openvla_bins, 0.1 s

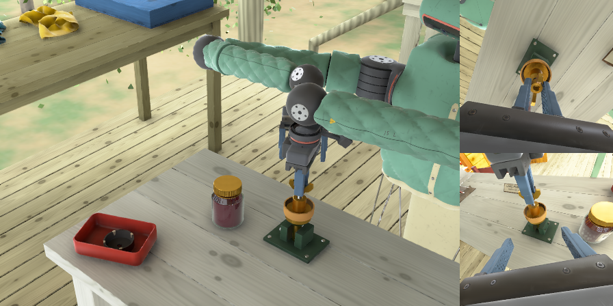R 175 3 1381, -11 91 -40, -99 -7 11, 89. L 158 75 1274, 0 85 53, -39 49 -78, 20. Camera 902, 0 -85 -53

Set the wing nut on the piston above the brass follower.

128 128 128 128 128 128 205 129 129 129 128 128 128 0
